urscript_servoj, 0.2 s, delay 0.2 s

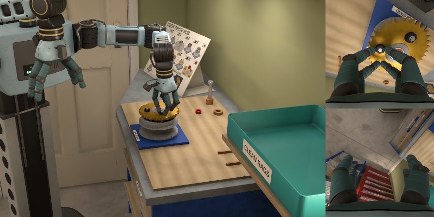R joints 132 17 -126 50 -47 102 114, 561 -192 372, 0 0 -100, 0 100 0, 112, tips 19 -66 131, 19 66 131, -19 66 131, -19 -66 131. L joints 84 57 -80 100 -95 98 -144, 487 281 137, 0 7 -100, -99 11 1, 16, tips 19 17 131, 19 -16 131, -19 -6 129, -19 9 129. Torso joints 717. Base. Camera 1507 -717 785, -66 63 -41, 69 72 0
servoj([2.3041, 0.2940, -2.1985, 0.8641, -0.8202, 1.7753, 1.9923]) # right
rq_move(0) # right
set_thumb([0.019, -0.066, 0.131]) # right
set_index([0.019, 0.066, 0.131]) # right
set_middle([-0.019, 0.066, 0.131]) # right
set_ring([-0.019, -0.066, 0.131]) # right
servoj([1.4640, 0.9931, -1.3975, 1.7464, -1.6657, 1.7090, -2.5164]) # left
rq_move(218) # left
set_thumb([0.019, 0.017, 0.131]) # left
set_index([0.019, -0.016, 0.131]) # left
set_middle([-0.019, -0.006, 0.129]) # left
set_ring([-0.019, 0.009, 0.129]) # left
set_torso([0.717])
set_base([0.000, 0.000, 0.0000])

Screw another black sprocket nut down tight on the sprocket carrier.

servoj([2.3052, 0.2950, -2.1984, 0.8665, -0.8201, 1.7746, 1.9935]) # right
servoj([1.4577, 1.0034, -1.3896, 1.7633, -1.6035, 1.7333, -1.4721]) # left
rq_move(196) # left
set_thumb([0.019, 0.022, 0.131]) # left
set_index([0.019, -0.020, 0.131]) # left
set_middle([-0.019, -0.018, 0.130]) # left
set_ring([-0.019, 0.019, 0.131]) # left
set_base([0.000, 0.000, 0.0003])
